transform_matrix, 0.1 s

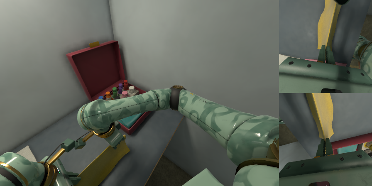R 375 -30 116, 5 -12 -99, 92 40 0, 4. L 310 123 116, 10 -21 -97, -92 -40 0, 4. Camera 150 -36 564, 68 -32 -66, -43 -90 0
right matrix: -0.399 0.916 0.052 0.375 0.908 0.402 -0.116 -0.030 -0.127 0.001 -0.992 0.116; gripper: 0.004
left matrix: 0.384 -0.918 0.095 0.310 -0.893 -0.396 -0.212 0.123 0.233 -0.004 -0.973 0.116; gripper: 0.004

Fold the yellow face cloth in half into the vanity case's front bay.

right matrix: -0.397 0.916 0.065 0.388 0.908 0.402 -0.118 -0.034 -0.134 0.012 -0.991 0.137; gripper: 0.001
left matrix: 0.387 -0.916 0.102 0.322 -0.894 -0.400 -0.201 0.121 0.225 -0.014 -0.974 0.137; gripper: 0.001
